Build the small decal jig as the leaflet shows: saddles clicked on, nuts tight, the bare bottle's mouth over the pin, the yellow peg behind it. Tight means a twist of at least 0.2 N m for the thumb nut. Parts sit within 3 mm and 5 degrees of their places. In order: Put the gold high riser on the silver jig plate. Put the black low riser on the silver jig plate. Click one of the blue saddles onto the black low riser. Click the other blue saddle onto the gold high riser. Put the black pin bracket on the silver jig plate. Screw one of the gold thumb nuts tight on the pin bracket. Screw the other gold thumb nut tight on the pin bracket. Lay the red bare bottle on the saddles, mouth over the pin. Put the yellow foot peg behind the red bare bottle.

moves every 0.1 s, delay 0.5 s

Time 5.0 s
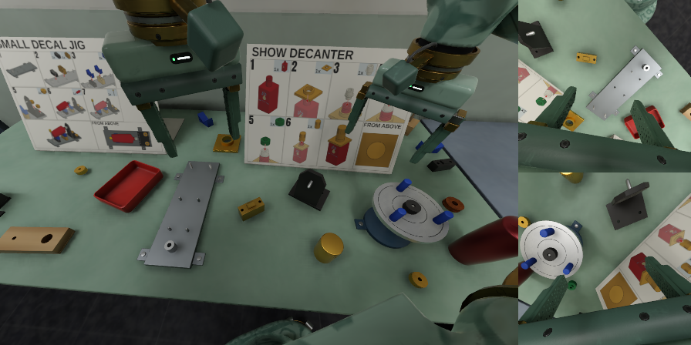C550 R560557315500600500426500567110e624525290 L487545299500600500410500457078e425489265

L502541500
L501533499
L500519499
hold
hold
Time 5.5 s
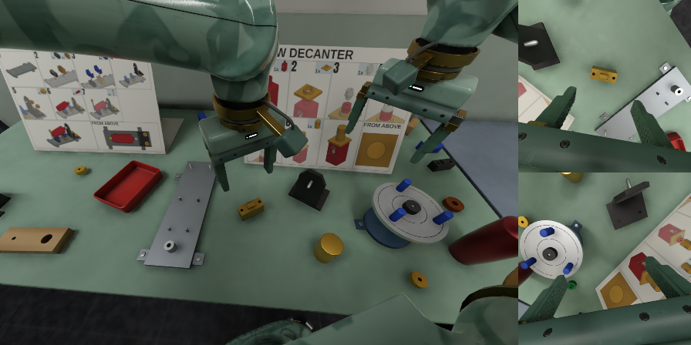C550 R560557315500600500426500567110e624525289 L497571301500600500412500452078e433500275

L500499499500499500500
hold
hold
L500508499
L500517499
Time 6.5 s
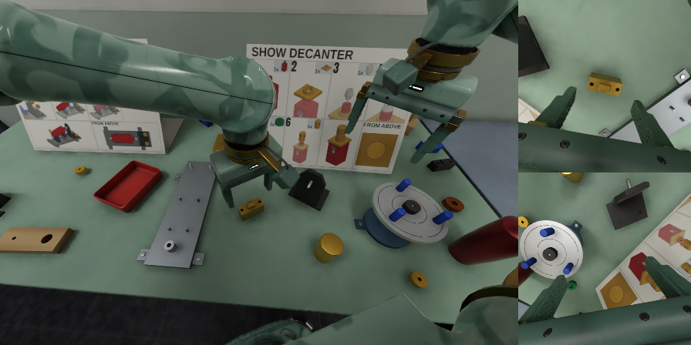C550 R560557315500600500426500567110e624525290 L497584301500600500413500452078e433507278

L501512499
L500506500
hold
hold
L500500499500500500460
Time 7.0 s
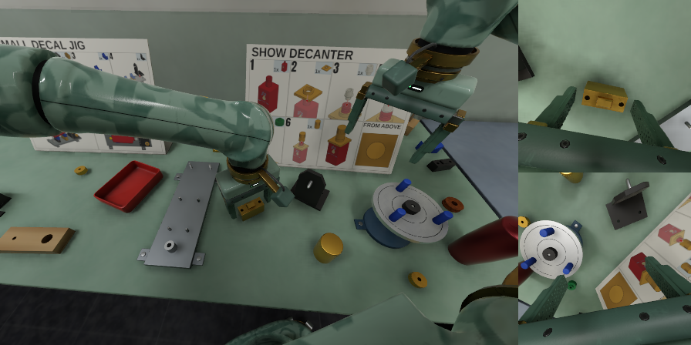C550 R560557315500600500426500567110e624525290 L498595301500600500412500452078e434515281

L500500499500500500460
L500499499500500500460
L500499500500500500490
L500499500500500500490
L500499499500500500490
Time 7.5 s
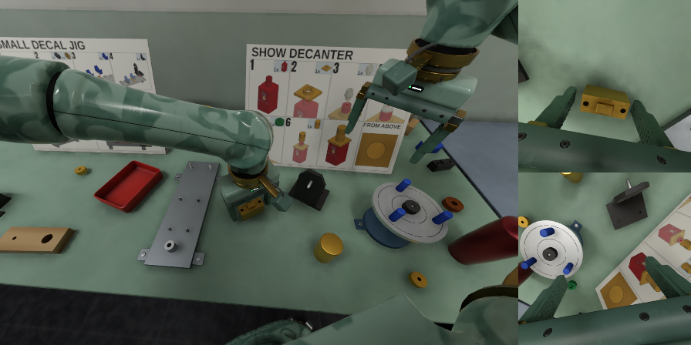C550 R560557315500600500426500567110e624525290 L498597301500600500413500452074e434516281

L500499499
hold
hold
hold
hold
hold
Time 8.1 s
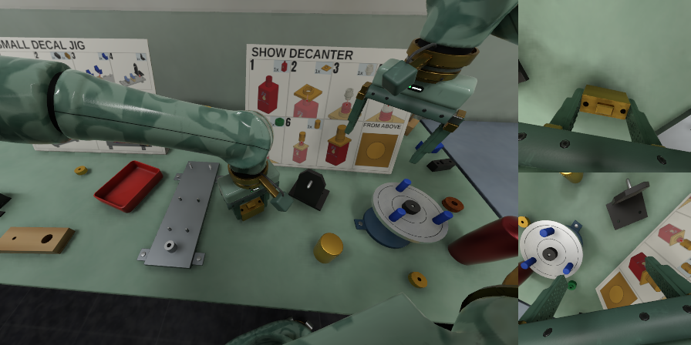C550 R560557315500600500426500567110e624525289 L498597301500600500413500452057e434516281

hold
hold
L500498499
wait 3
L496486500500502500500
L489474502500504500500
L472473505500511500500
L456480507500518500500
L448488509500522500500
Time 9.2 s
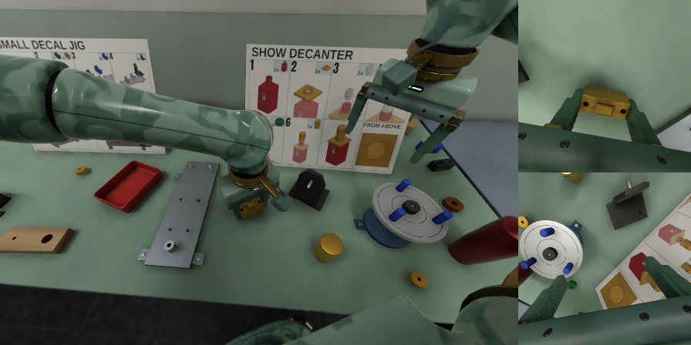C550 R560557315500600500426500567110e624525290 L498597301500600500413500452057e434516281

L446493509500523501500
L450496508500521501500
L456498507500519501500
L464503506500515501500
L472507505500512500500
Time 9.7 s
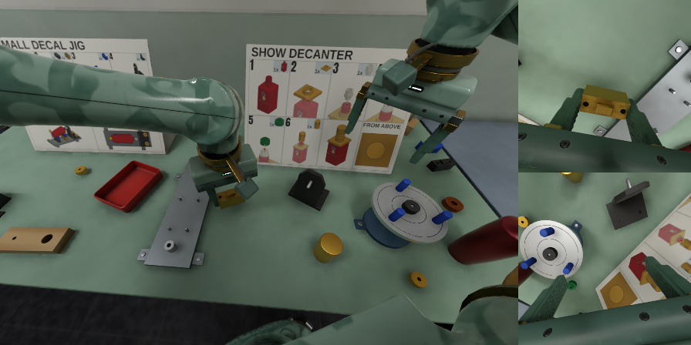C550 R560557315500600500426500567110e624525289 L481586304501600500404501473057e418513275

L484505503500507500500
hold
hold
hold
hold
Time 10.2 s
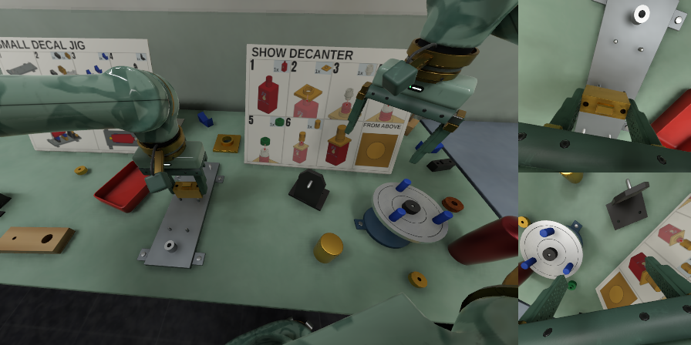C550 R560557315500600500426500567110e624525289 L460587307501600500400500505057e402519268

L500501499
L501503499
L502504499
L502505499
L501505499
L500505499
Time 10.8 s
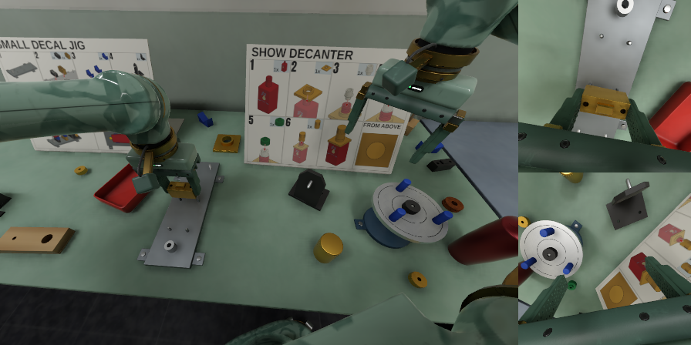C550 R560557315500600500426500567110e624525289 L459587308500600500400500507057e401520267

L500504499
L500504499
L500504499
L500504499
L500505500
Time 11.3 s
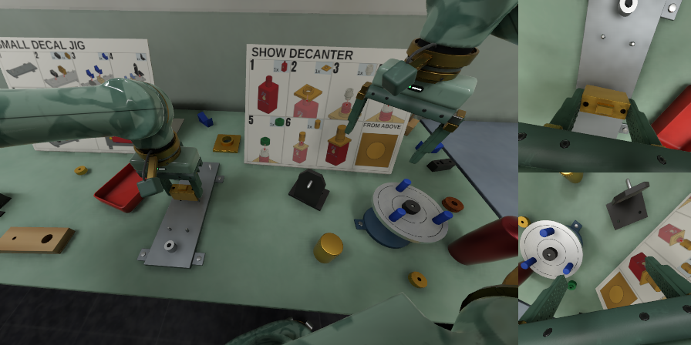C550 R560557315500600500426500567110e624525290 L459590307500600500400500507057e401522268

L500505500
L500504499
L500503499
L500502499
hold
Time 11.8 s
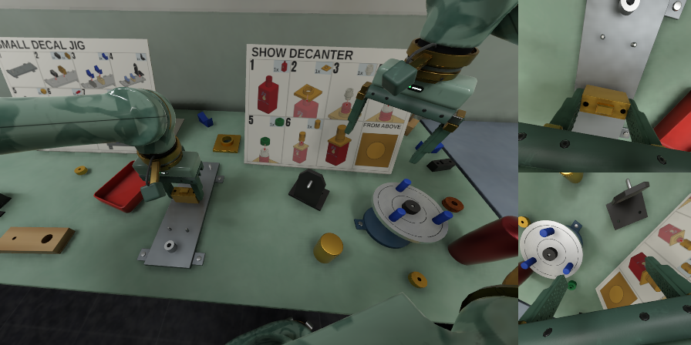C550 R560557315500600500426500567110e624525290 L459593307500600500400500507057e401523268

hold
L500499500
hold
hold
hold
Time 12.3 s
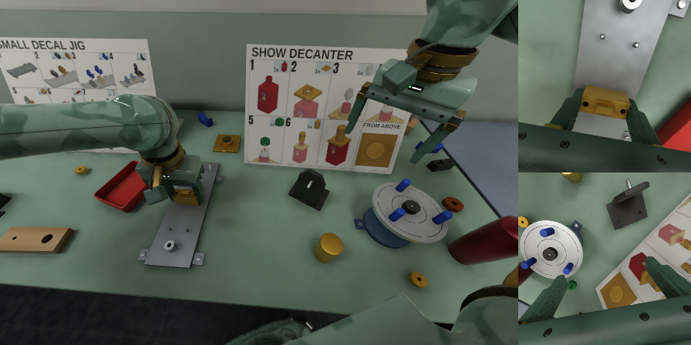C550 R560557315500600500426500567110e624525290 L459594307500600500400500507057e401524268

L500500499500500500513
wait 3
R501500499500500500460 L500499500
R510502502500503500460 L500489500
R524505507500506500460 L500474499
R539507512500510500474 L494463493
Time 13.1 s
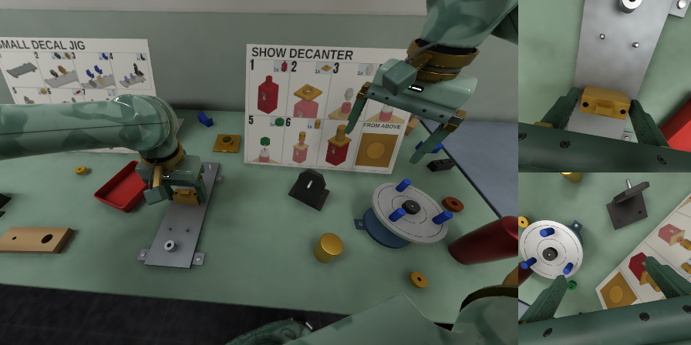C550 R560557315500600500426500567110e624525290 L459595307500600500400500507070e401524268

R548509514500512500500 L483460485
R552510515500514500500 L471463477
R554511516500514499500 L463469471
R555511517501514499500 L459474467
R556511517501514499500 L457477465
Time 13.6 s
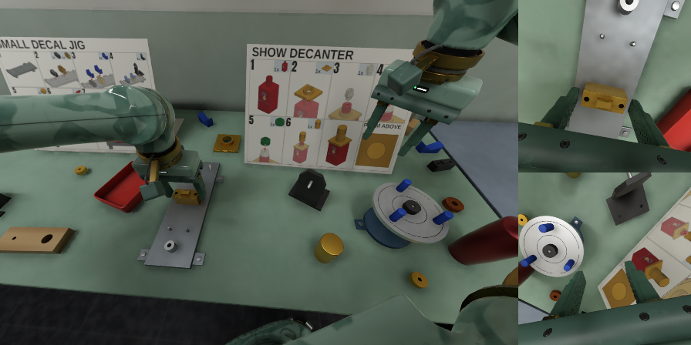C550 R566559317500600500430500571044e629528283 L459588307500600501400500507070e400518266

R555511516500515499500 L457478464
R555511517500515499500 L456478464
R555512517501514499500 L457478465498500501500
R554513516501514499500 L457479466
R548516514500512499500 L460481468
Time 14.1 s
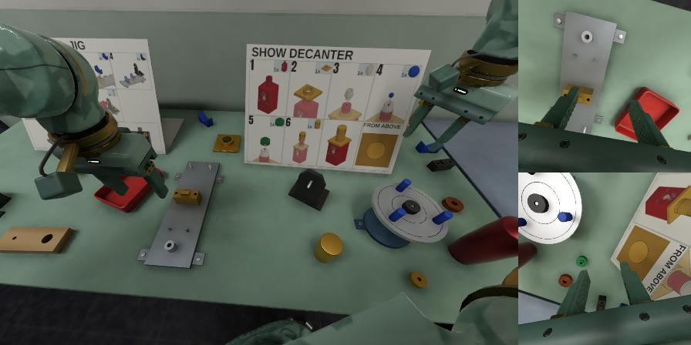C550 R594564326499600500449500586044e636534270 L442571294501600501400501507070e384511246

R541520513500510499500 L464484470
R530523510501508499500e500504501 L469490474
R518525506501505499500e500506499 L474496479e498509483
R508519503501502499500 L483500487
R503507502 L493500493
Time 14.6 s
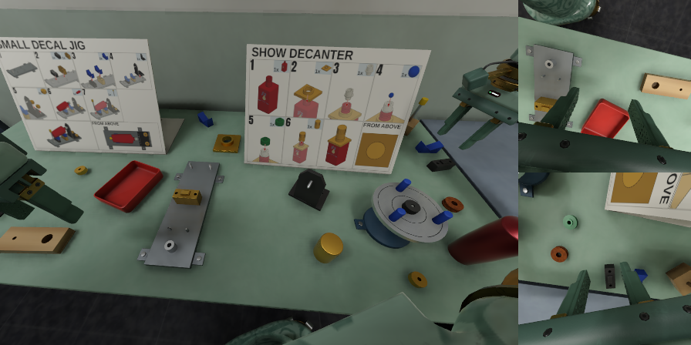C550 R622571334499600500473500596044e637536266 L420560276500600501400500507070e373512219

hold
hold
hold
R500499499
hold
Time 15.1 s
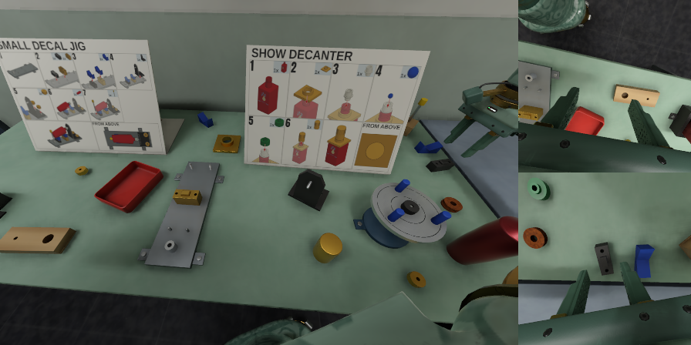C550 R633583339499600500483500598044e637538267 L408558266500600500400500507070e371519207

R500499499
hold
hold
hold
R501508499
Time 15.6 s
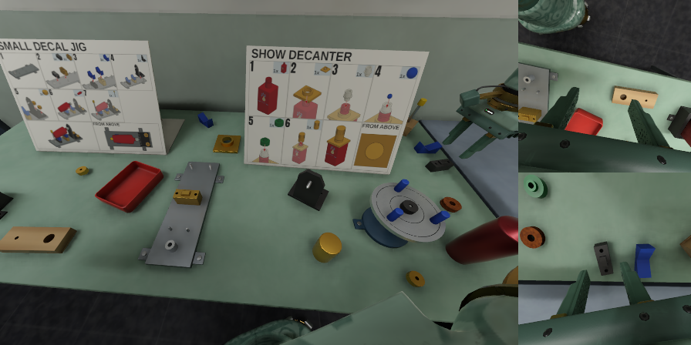C550 R633583338500600500483500598044e637538266 L408558266500600500400500507070e371518207

R502517499
R503523499501501500500
R502524499
R501522499
R500519500
R500516500
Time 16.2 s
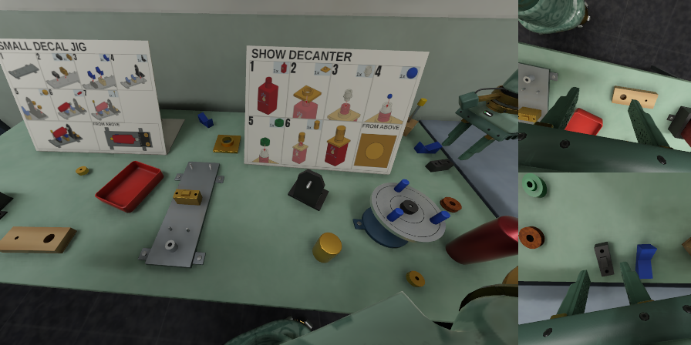C550 R634586338500600500483500598044e637539266 L408558266500600500400500507070e371518207

R500513500
hold
hold
R500499499
R500500499500500500460
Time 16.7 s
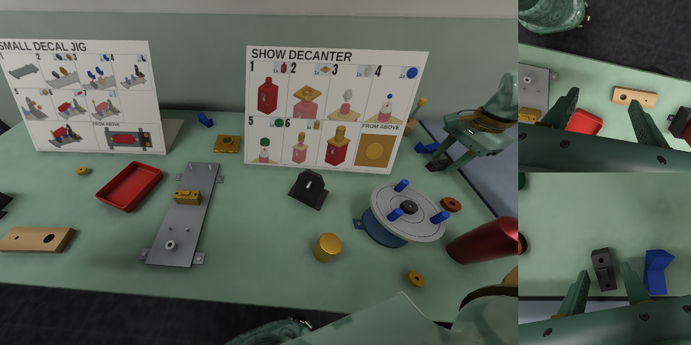C550 R634597338500600501484499599044e637540265 L408558266500600500400500507070e371518207

R500500499500500500460
R500500500500500500460
R500499500500500500490
R500499500500500500490
R500499499500500500490
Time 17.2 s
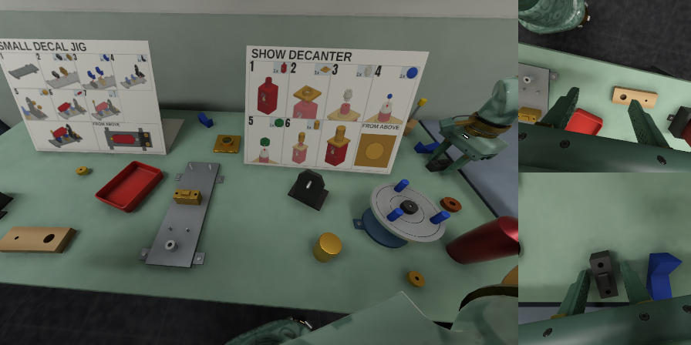C550 R634599338500600501484499599043e637540265 L408558266500600500400500507070e371518207

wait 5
R499482500
R496464500
R487451497
R476448493500501500500
R463452490
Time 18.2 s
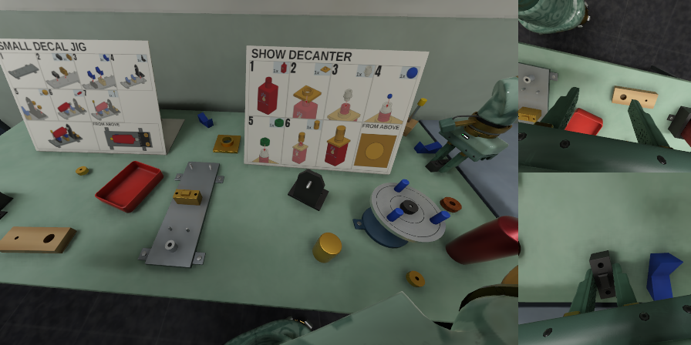C550 R634599338500600501484499599023e637540265 L408558266500600500400500507070e371518207

R453460487499502500500e498498506
R445471485499502500500e497499509
R441478484499502501500
R439484483500502501500
R438489482500503501500
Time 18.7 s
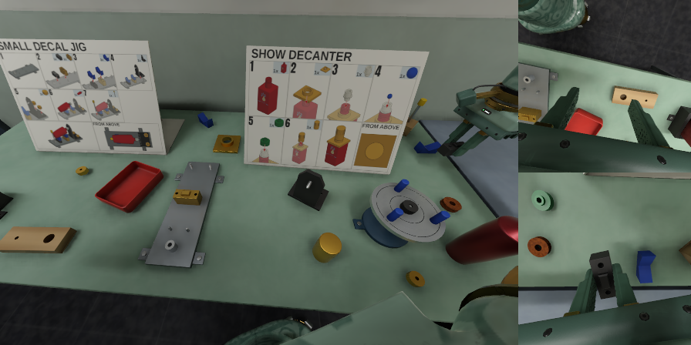C550 R625577336500600502484498599023e637538265 L408558266500600500400500507070e371518207

R437494482
R437497482499502501500
R437498482499503501500
R437497482500503501500
R437498482500502501500e474482539
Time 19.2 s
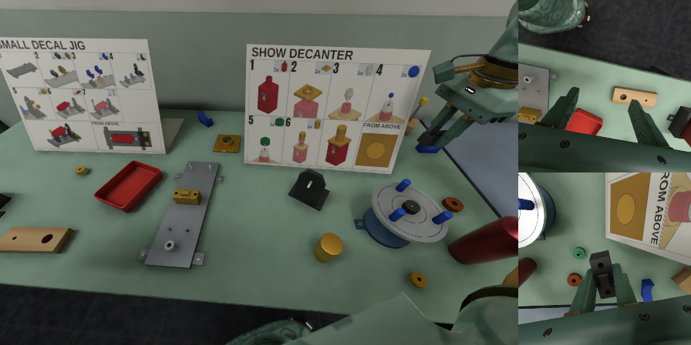C550 R595565327500600502488498599023e635534271 L408557266500600500400500507070e371518207

R437498482500502501500e468484540
R437498482500502501500e460486543
R437499482500502501500
R437498482500503501500
R437498482
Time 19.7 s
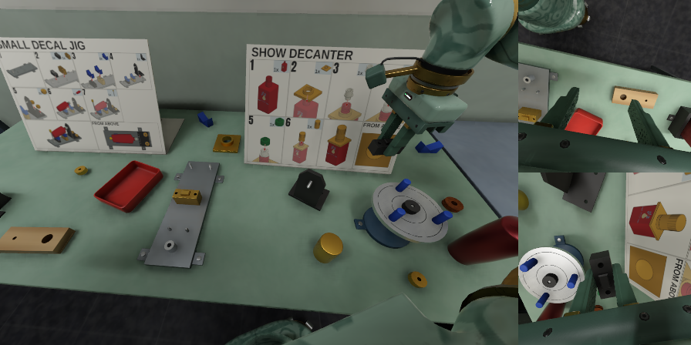C550 R562564318501600501493499600023e626527288 L408557266500600500400500507070e371518207

R437499482499502501500
R437499483500503501500
R437499482500503501500
R437498482500502501500
R437500482500502501500
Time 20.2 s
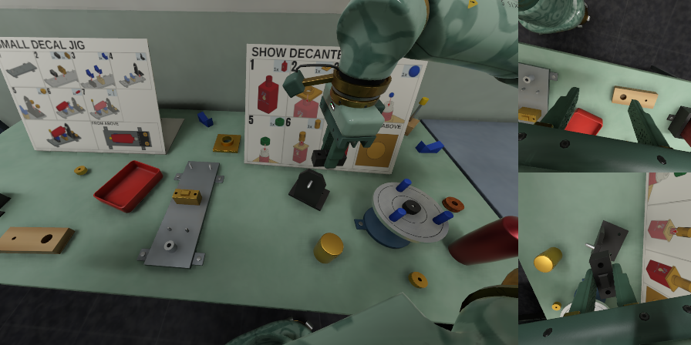C550 R530564309501600501497499600023e601521310 L408557265500600500400500507070e371518207

R437503482500502501500
R437507482500502501500
R438512483500503502500
R441520483
R447527484501502501500
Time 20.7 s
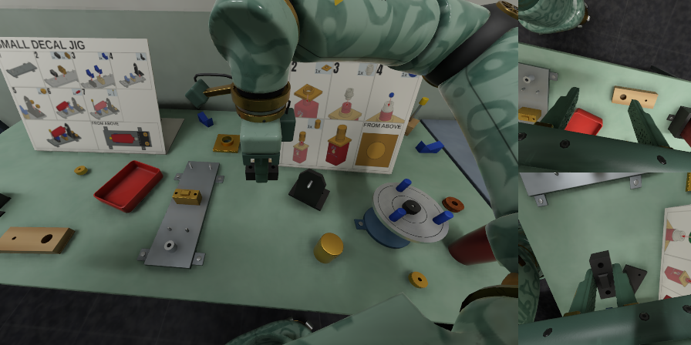C550 R497563300501600500501500600023e566519319 L408557265500600500400500507070e371518207

R457534488
R470539491500501501500
R482539495e484530495
R491533497
R497520498
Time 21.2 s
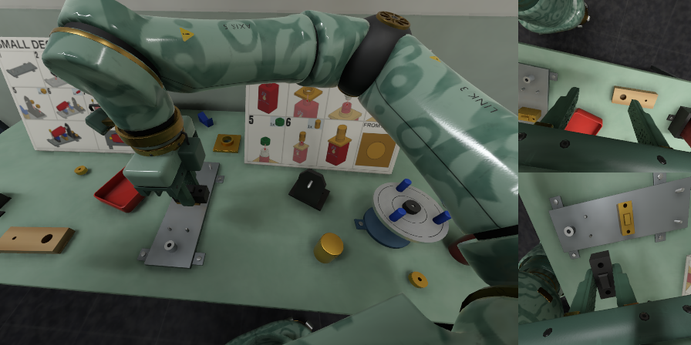C550 R467572291501600500505500600023e534523315 L408557265500600500400500507070e371518207

hold
hold
hold
hold
R500500499
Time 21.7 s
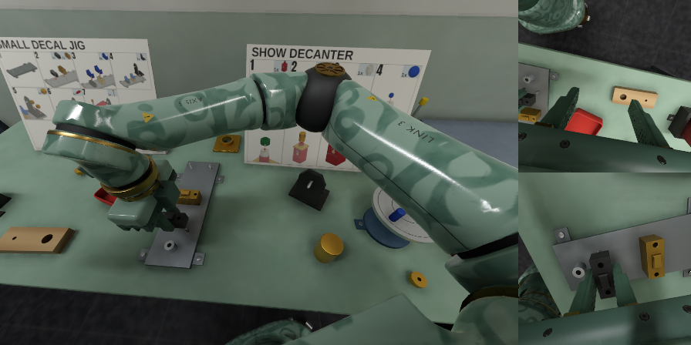C550 R457589289501600499506500600023e526535312 L408557266500600500400500507070e371518207

R501502499
R501504498
R501504498
R501504498
R501505498
R501505499
R501505499
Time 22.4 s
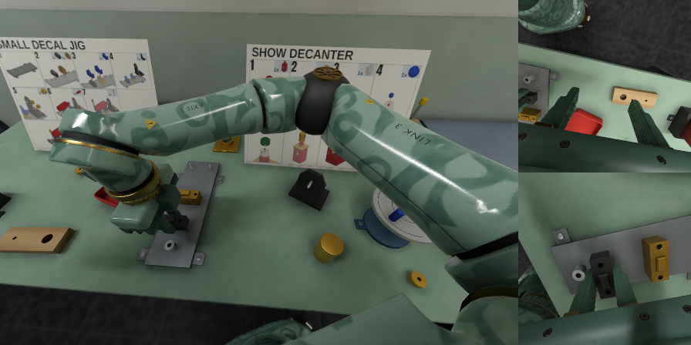C550 R458590289501600500506500600023e526535313 L408557266500600500400500507070e371518207

R500505500
R500505500
R500505499
R500505499
R500504500
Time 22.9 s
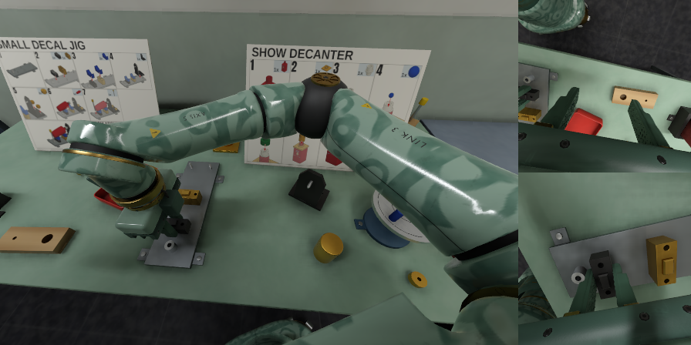C550 R458593288501600500506500600023e526537312 L408557266500600500400500507070e371518207

R501502500
hold
hold
R500499500500500500500
hold
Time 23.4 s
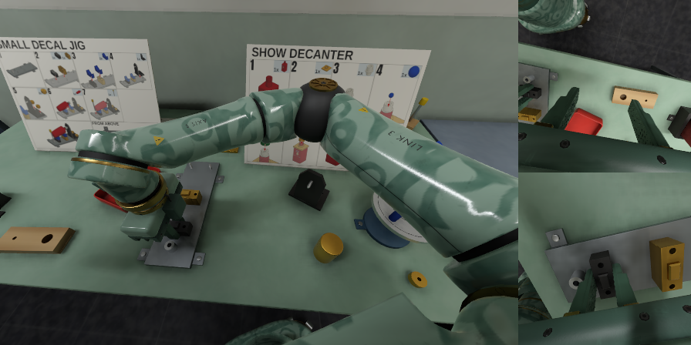C550 R458596288501600500506500600023e526539312 L408557266500600500400500507070e371518207

hold
hold
R500500500500500500510
R500500500500500500509
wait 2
R501493499
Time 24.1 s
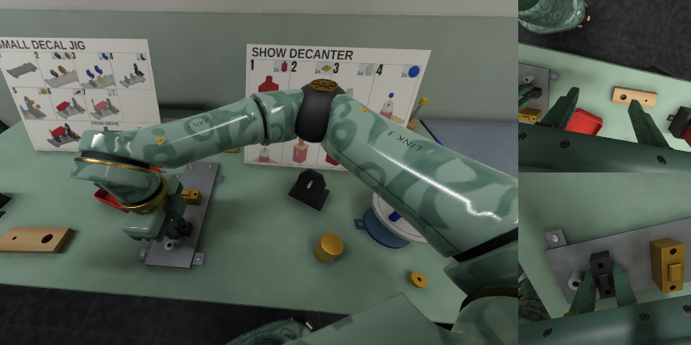C550 R458596288500600499506501600023e526539313 L408557266500600500400500507070e371518207

R501479499
R504464501
R514454504
R527454509500500499512
R542463516
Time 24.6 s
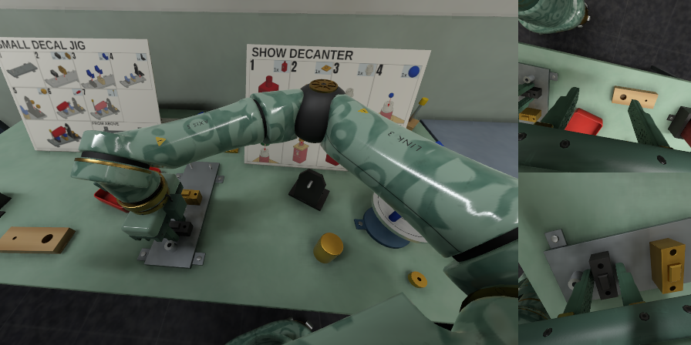C550 R458595288500600499506501600032e526538313 L408557266500600500400500507070e371518207

R552475519
R558483521e557493513
R559487521500499500500
R559489522
R559489522
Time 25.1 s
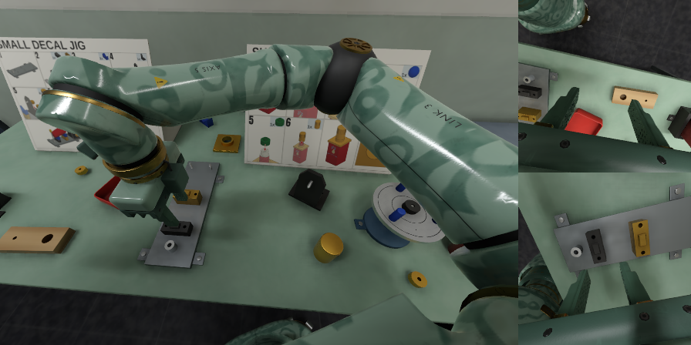C550 R468575292500600500506500600044e537525316 L408557266500600500400500507070e371518207

R559489522
R560489522
R560489522499499498500
R560489521
R559489521
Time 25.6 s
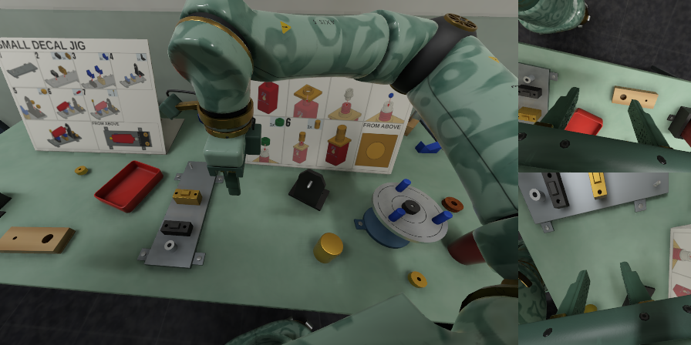C550 R498568304499600500505500600044e569522320 L408557266500600500400500507070e371518207

R559489521
R559490522
R559490522500499499500
R560489522
R560489522
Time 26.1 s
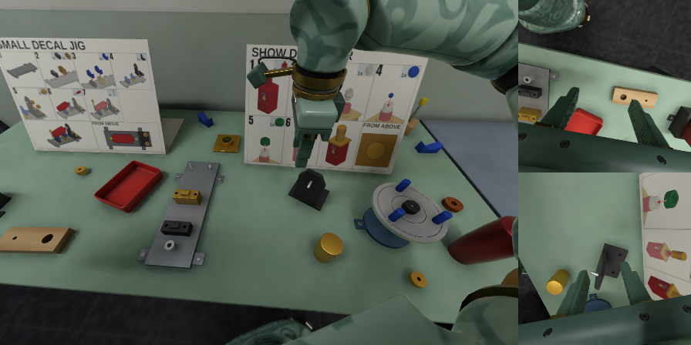C550 R529562315500600500504500600044e600519310 L408557266500600500400500507070e371518207

R559489522
R559490523500499499500
R560492523
R560494523
R560496522500500499500
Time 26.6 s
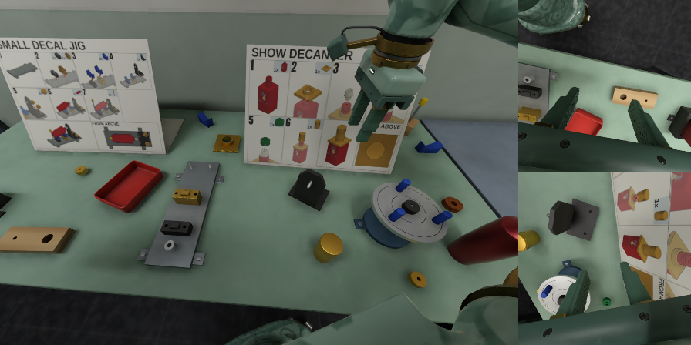C550 R559556327499600500503500600044e621521293 L408557266500600500400500507070e371518207

R560499522
R561503523
R561508523500499499500
R560514522
R556522520
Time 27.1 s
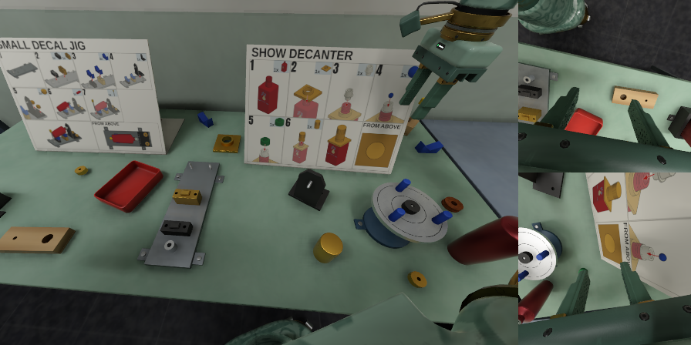C550 R589552339499600500502500600044e628524283 L408557266500600500400500507070e371518207

R551532518
R542539515
R531544511
R519544507
R511539503
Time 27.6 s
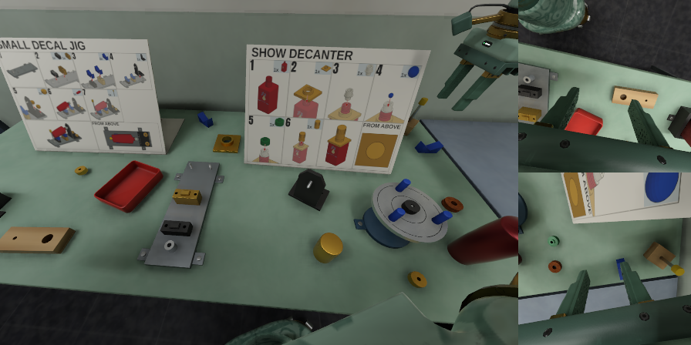C550 R620557351498600500501500600044e629526282 L408557266500600500400500507070e371518207

R506530501
R503516500501499499500
R501505499
hold
hold
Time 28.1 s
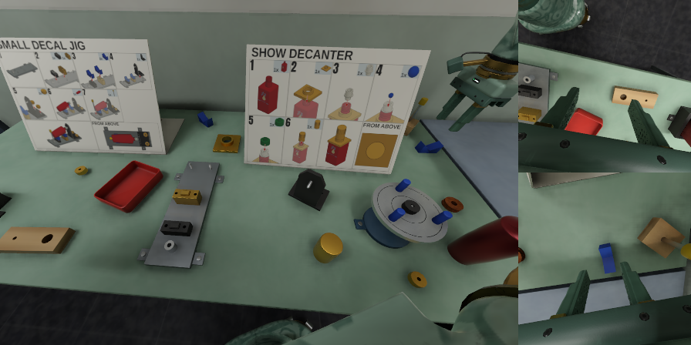C550 R633578356499600500501500600044e629530284 L408557266500600500400500507070e371518207

hold
hold
R500500500
hold
hold
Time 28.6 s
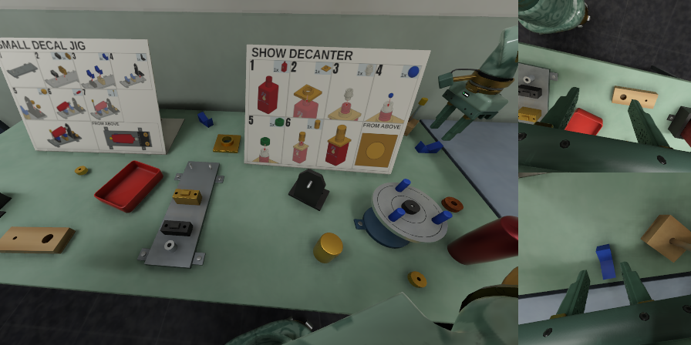C550 R634583356500600501500499600044e629532283 L408557266500600500400500507070e371518207

hold
R503507500500501500500
R506516500
R506522500500501500500
R504523499
R502522499
R501519499500500501500
R500515500
R500511500
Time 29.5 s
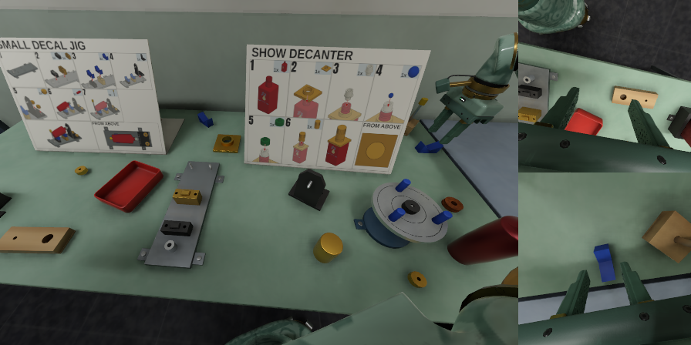C550 R636588356500600500502500600044e629533284 L408557266500600500400500507070e371518207

R499506500
hold
hold
R500500499500500500460
R501500499500500500460
